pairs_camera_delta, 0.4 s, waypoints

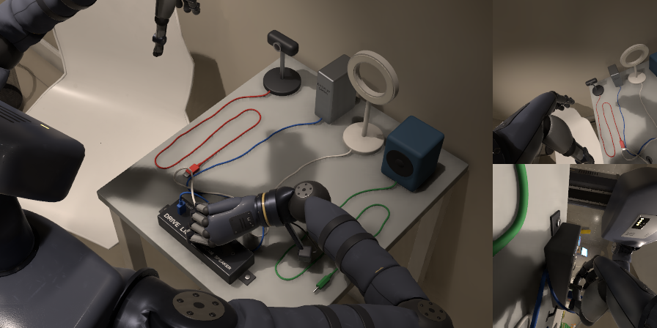R -92 103 1290, -67 -12 73, -69 47 -55, 0, tips 14 36 106, 18 56 109, 6 45 62, -10 43 56, -22 42 51. L -116 -225 1176, 2 64 77, -43 70 -57, 96, tips 15 12 123, 21 -106 124, 4 -106 125, -13 -107 122, -28 -104 102. Camera 1090, -2 -64 -77

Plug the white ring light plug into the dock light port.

R: position x=+1 y=+0 z=-2 rotation rx=-0.1 ry=+0.0 rz=+0.1 grip=+17 thumb thumb_x=+3 thumb_y=-12 thumb_z=+0 index index_x=-2 index_y=+15 index_z=-3 middle middle_x=+0 middle_y=-1 middle_z=+12 ring ring_x=+0 ring_y=-3 ring_z=+10 little little_x=+0 little_y=-2 little_z=+6 | L: position x=+0 y=+0 z=+0
